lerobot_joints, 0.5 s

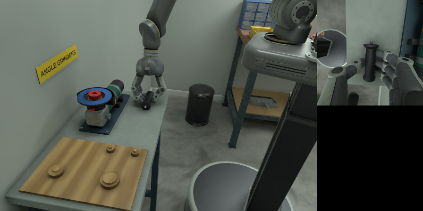R joints -30 45 -8 114 31 31 -40, 483 244 30, -7 18 -98, 93 35 0, 23, tips 0 -24 175, 30 23 178, 0 23 178, -30 22 178. Torso joints 877. Camera 53 947 512, 40 -74 -53, -87 -50 4
{"j1.pos": -30.3, "j2.pos": 44.7, "j3.pos": -7.5, "j4.pos": 113.6, "j5.pos": 31.3, "j6.pos": 30.8, "j7.pos": -39.6, "grip.pos": 15, "thumb_x.pos": 0.0, "thumb_y.pos": -23.7, "thumb_z.pos": 175.0, "index_x.pos": 30.3, "index_y.pos": 23.1, "index_z.pos": 177.8, "middle_x.pos": 0.0, "middle_y.pos": 22.8, "middle_z.pos": 177.5, "ring_x.pos": -30.3, "ring_y.pos": 22.2, "ring_z.pos": 177.7, "t1.pos": 877.0}

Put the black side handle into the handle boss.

{"j1.pos": -30.8, "j2.pos": 43.3, "j3.pos": -7.9, "j4.pos": 114.4, "j5.pos": 31.2, "j6.pos": 31.1, "j7.pos": -38.8, "grip.pos": 6, "thumb_x.pos": 0.0, "thumb_y.pos": -1.9, "thumb_z.pos": 166.1, "index_x.pos": 30.3, "index_y.pos": 10.1, "index_z.pos": 173.8, "middle_x.pos": 0.0, "middle_y.pos": 9.9, "middle_z.pos": 173.6, "ring_x.pos": -30.3, "ring_y.pos": 9.3, "ring_z.pos": 173.9, "t1.pos": 877.2}
